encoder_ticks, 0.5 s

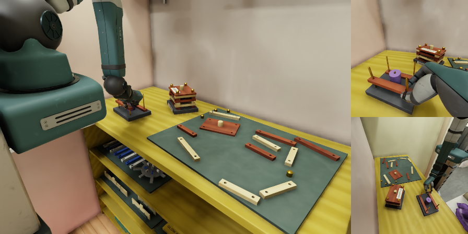R joints -26 56 129 -57 54, 478 245 68, 15 61 -78, 97 -24 -1, 6, tips 16 32 125, 15 61 125, 6 45 63. Torso joints 756. Base. Camera -106 -461 424, 72 55 -42, 60 -80 -1
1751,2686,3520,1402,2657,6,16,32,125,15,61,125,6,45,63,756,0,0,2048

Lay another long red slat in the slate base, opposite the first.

1751,2750,3483,1376,2657,0,16,42,122,16,52,123,6,45,63,756,0,0,2048
